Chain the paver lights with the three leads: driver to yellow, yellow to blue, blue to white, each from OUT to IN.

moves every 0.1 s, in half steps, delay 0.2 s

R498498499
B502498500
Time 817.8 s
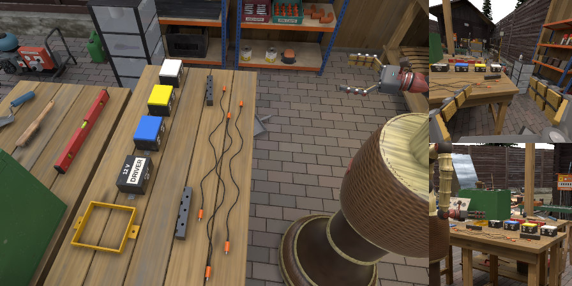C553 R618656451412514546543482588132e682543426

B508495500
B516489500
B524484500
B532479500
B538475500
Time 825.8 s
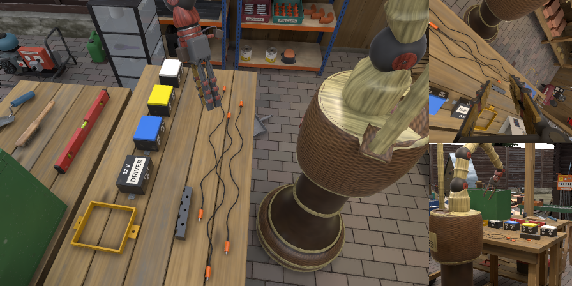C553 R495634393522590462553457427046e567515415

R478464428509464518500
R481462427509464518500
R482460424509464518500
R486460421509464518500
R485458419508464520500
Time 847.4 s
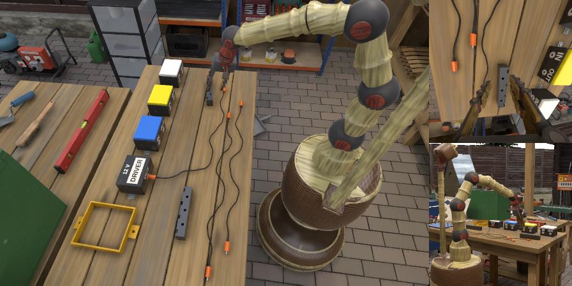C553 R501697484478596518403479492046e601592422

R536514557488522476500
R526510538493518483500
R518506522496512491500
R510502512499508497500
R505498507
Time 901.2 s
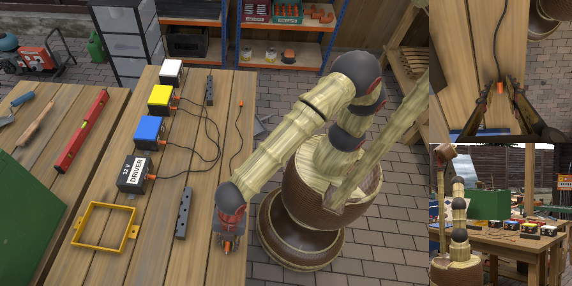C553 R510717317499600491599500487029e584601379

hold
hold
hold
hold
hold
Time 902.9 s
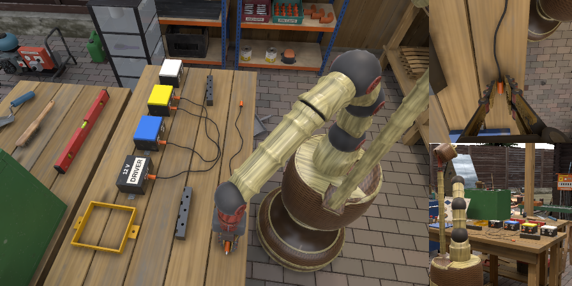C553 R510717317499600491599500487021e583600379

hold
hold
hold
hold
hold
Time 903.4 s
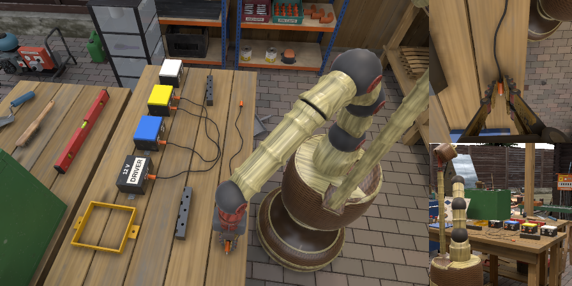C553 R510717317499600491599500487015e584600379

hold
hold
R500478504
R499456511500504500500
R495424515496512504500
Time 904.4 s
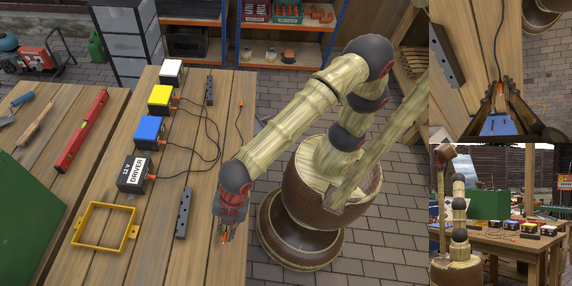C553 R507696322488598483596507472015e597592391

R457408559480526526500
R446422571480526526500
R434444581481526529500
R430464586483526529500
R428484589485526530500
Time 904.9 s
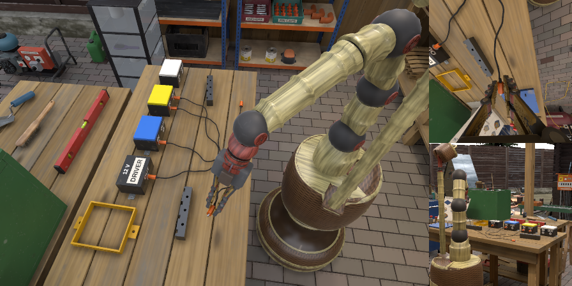C553 R499675333466590473585518451015e609588401

R427496591486528531500
R432504595488530528500
R438504601487532525500
R446506607490536515500
R455508612493540505500
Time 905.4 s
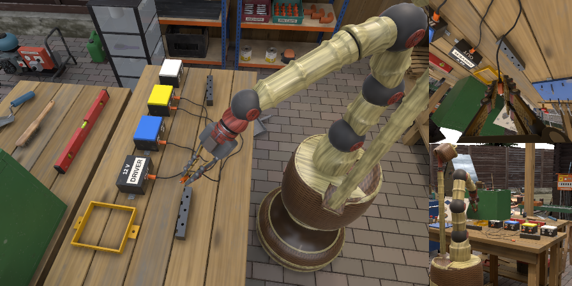C553 R480672355439575472566528430015e614588406

R465508614496540494500
R473508616496538487500
R480508620498534477500
R486508621499532470500
R492510622501528467500
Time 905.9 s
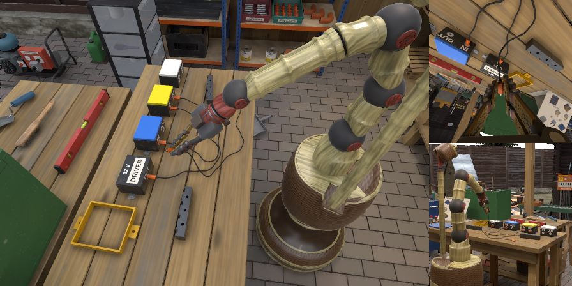C553 R468674382431572488540523411015e611589407

R498512620499528466500
R500518619497528465500
R498526615497528467500
R493546606495526466500
R490566591495526466500
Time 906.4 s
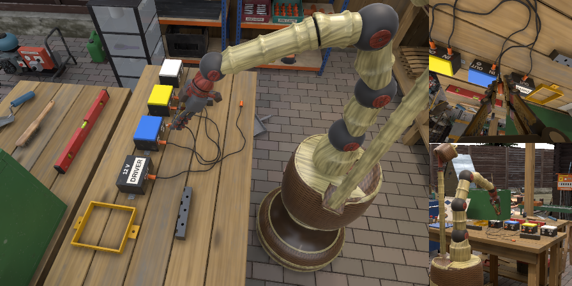C553 R465676411452588501522513403015e599590410

R486590567492528467500
R482602545491528469500
R482602522492526471500
R484590510494524477500
R490568502497518487500
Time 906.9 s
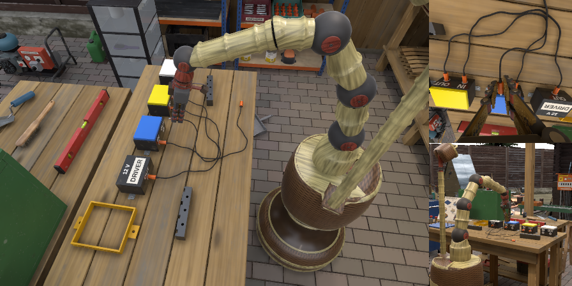C553 R462694432479598502502503400015e575598417

R494546499498512495500
R496524498
R498514499500504500500
hold
hold
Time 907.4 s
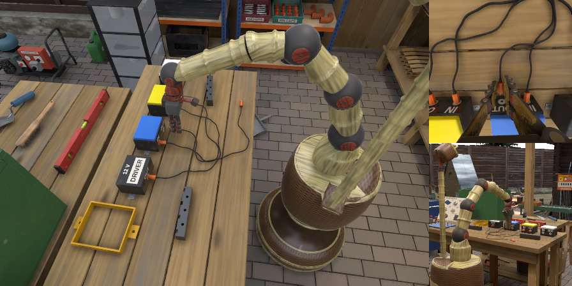C553 R458710433491600501488500401015e561607419

hold
R493498501
R483500503498498499500
R477502502
R476500503
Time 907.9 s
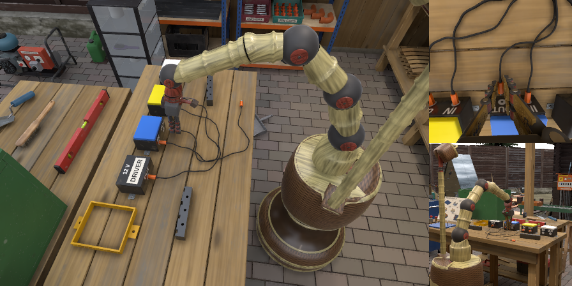C553 R457711433491600501487500401015e560607419

R482498500
R487496500
R488496501
R485494504501500503500
R478494504500500504500
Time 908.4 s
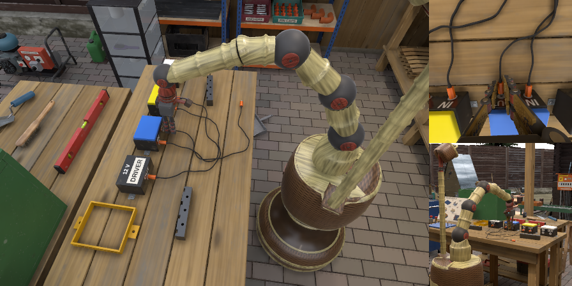C553 R452712434492600501488500401015e556611419

R470492505
R463492506500500509500
R465496507
R470494505502502510500
R470494507
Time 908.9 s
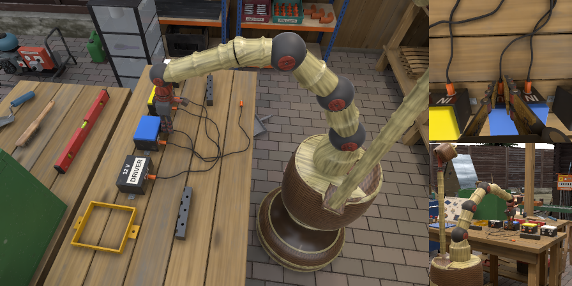C553 R450711434493600500488499401015e552613420

R478496504503502508500
R487498504
R496500503502502505500
R504502502501502503500
R506502501
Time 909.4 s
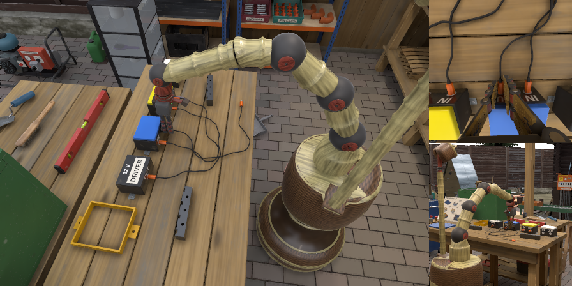C553 R450711434493600500488499401014e552614420

hold
hold
R505502503501500498514
hold
hold
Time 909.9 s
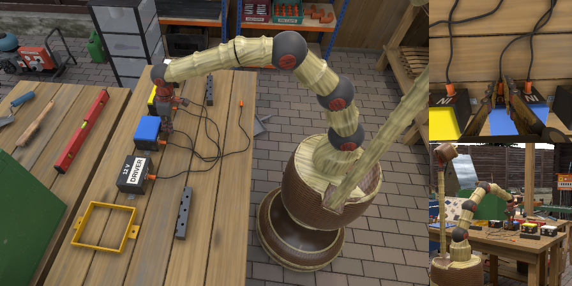C553 R450711434492600500488499401014e554612420

hold
R503498499
hold
R503494499
R504486500499502502500
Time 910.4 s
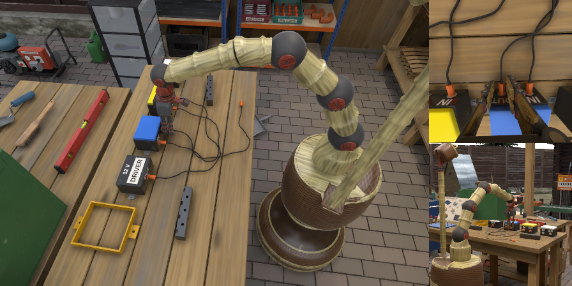C553 R450712434493600500488499401029e554612420

R506476501500506504500
R508462502501512512500
R513450502502518519517
R518440505502522528500
R525436508501524534500
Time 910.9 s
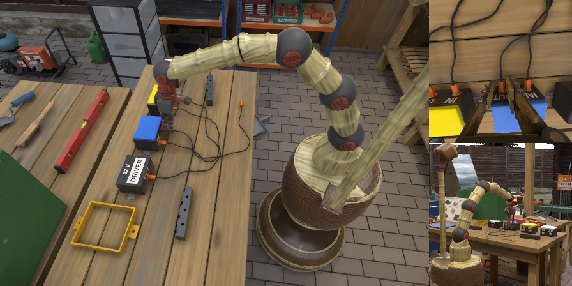C553 R451706435486599501481498402029e560607419

R537444516500522536500
R549454523498522535500
R558472527498520535500
R562484532498520535500
R565494531498520535500
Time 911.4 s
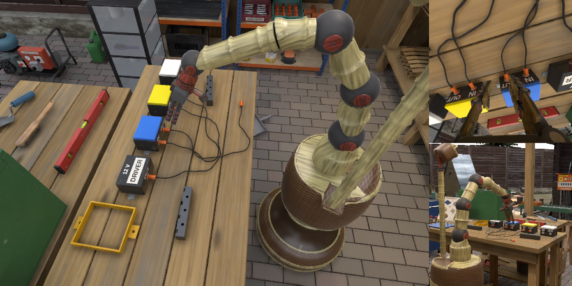C553 R459695438460592505465490407046e580597417

R564496532498522535500
R564496532495522531500
R564498532492526525500
R564498532487530516500
R565500531484534510500
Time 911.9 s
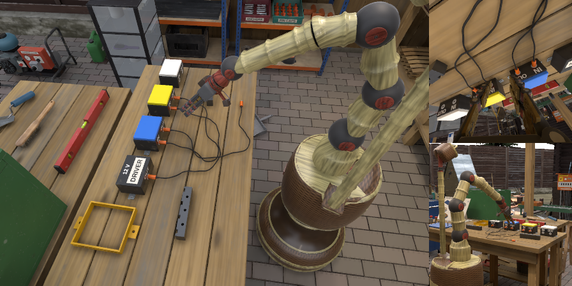C553 R475694447437577512453475415046e604591415

R564498532481536506500
R566500533482536504500
R566498533482536504500
R568498534483536503500
R569500532483534494500
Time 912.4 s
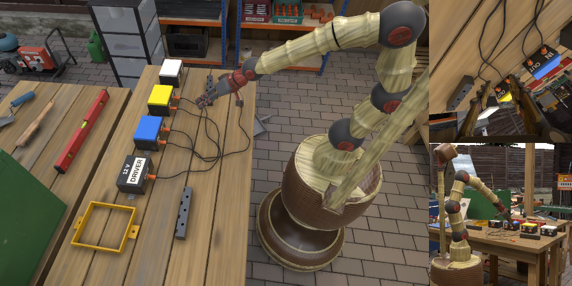C553 R491694455435574520434459437046e617590412

R569502532484530483500
R568502534482526473500
R568504534482524469500
R569506532482522469500
R567508532483522467500
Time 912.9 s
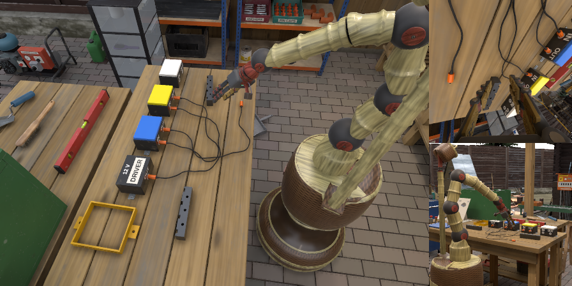C553 R507695463450583524416460463046e625589409

R566510529483522467500
R558512527485522468500
R552516522484522470500
R543514517484524470500
R532510512486522470500
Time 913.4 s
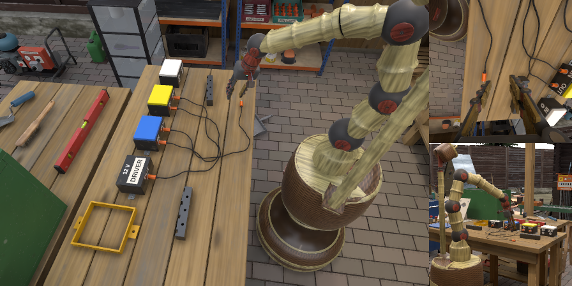C553 R523698471478596518403480485046e620588412

R523508507488520476500
R516506504492516485500
R513504502496512491500
R509500500
R504500500
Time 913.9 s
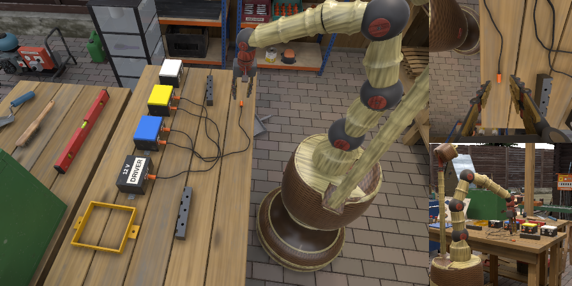C553 R529701474499600509400498503046e610589418

R503498499500502500500
hold
hold
hold
hold
